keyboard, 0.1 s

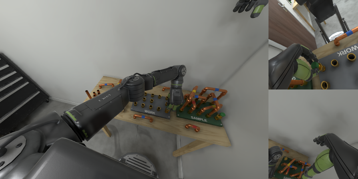R 341 37 362, 0 100 0, 36 0 93, 96, tips 15 -12 123, 21 106 124, 4 106 125, -13 107 122, -28 104 102. L 220 491 304, 0 100 -1, 7 1 100, 15, tips 15 -30 124, 25 -60 125, 5 -61 125, -10 -43 56, -22 -42 51. Base. Camera 559, 0 74 68, 100 0 0

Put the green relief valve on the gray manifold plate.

L> q1 thumb 0 6 1 index 1 -4 1 middle 0 -4 1
